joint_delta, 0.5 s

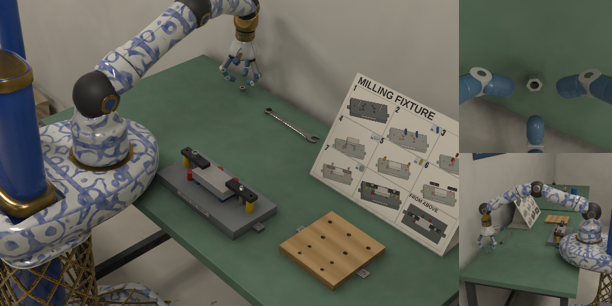R joints -2 63 20 55 -19 64 -71, 665 121 44, -1 1 -100, -2 100 1, 43, tips 0 -30 133, 25 15 133, -25 15 133. Torso joints 575. Base. Camera -701 -1255 1196, 56 58 -60, 74 -67 4

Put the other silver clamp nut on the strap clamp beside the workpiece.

R496513499481499503499500t500501500i501500500m501500500 B500500500
